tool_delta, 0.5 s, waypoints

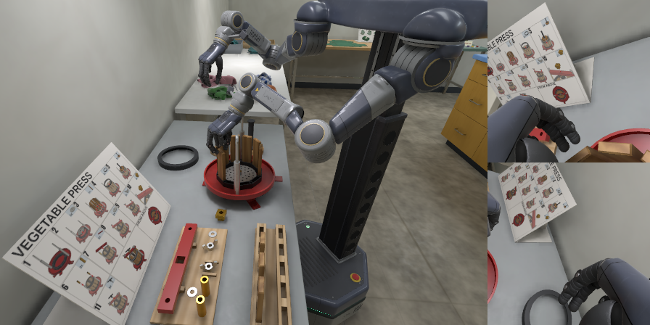R -118 305 1034, 0 100 0, -75 0 -66, 27, tips 15 26 125, 24 68 126, 6 68 125, -10 41 66, -21 39 60. L -76 465 792, 0 100 -1, 87 1 49, 22, tips 15 -28 124, 24 -65 125, 6 -65 126, -10 -41 59, -22 -40 54. Base. Camera 666, 1 55 83, 100 -1 0

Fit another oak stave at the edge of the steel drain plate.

R500500500500500500501t500500500m500500500r500500500l501500499 L390427458500500527501t500500500i500498500m501499500r500500506l501501505 B500500500
